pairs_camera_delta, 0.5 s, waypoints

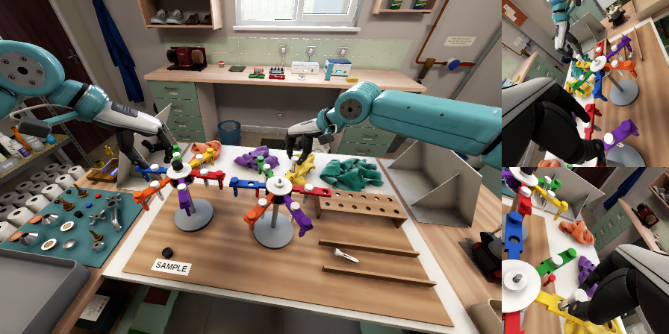R 131 -27 547, -2 76 65, -62 -52 59, 8, tips 15 30 125, 15 62 126, 7 44 66. L -214 -13 414, 0 75 66, -91 28 -32, 18, tips 15 -24 124, 15 -70 125, 6 -43 74. Base. Head 8 41. Camera 631, 0 -76 -65

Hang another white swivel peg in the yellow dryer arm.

R: position x=+0 y=+23 z=+19 rotation rx=+0.1 ry=+0.0 rz=+0.0 grip=-8 thumb thumb_x=+0 thumb_y=+9 thumb_z=-2 index index_x=+1 index_y=-9 index_z=-2 middle middle_x=+0 middle_y=+0 middle_z=+1 | L: position x=+0 y=+0 z=+0 thumb thumb_x=+0 thumb_y=+0 thumb_z=+0 index index_x=+0 index_y=+0 index_z=+0 middle middle_x=+0 middle_y=+0 middle_z=+0 | base forward=+0 left=+0 turn_left=+0.0
